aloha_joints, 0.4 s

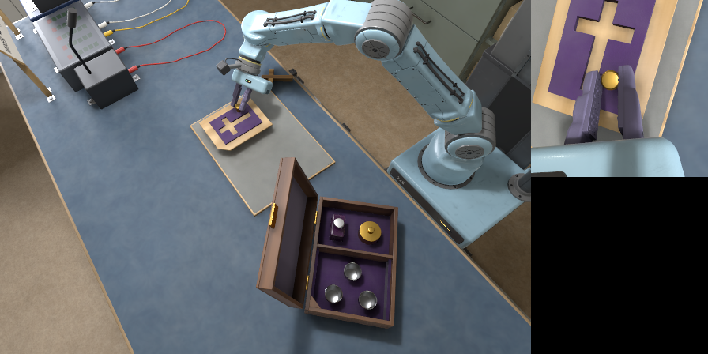R joints 47 39 -15 80 -93 -84 -86, 517 -426 69, 68 31 -66, 41 -91 0, 17. Torso joints 348. Camera 760 185 890, -20 -41 -89, -83 56 -7
[0.827, 0.676, -0.253, 1.397, -1.629, -1.465, -1.496, 0.23, 0.348]

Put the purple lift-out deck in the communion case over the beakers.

[0.772, 0.430, -0.297, 1.686, -1.679, -1.418, -1.535, 0.00, 0.348]
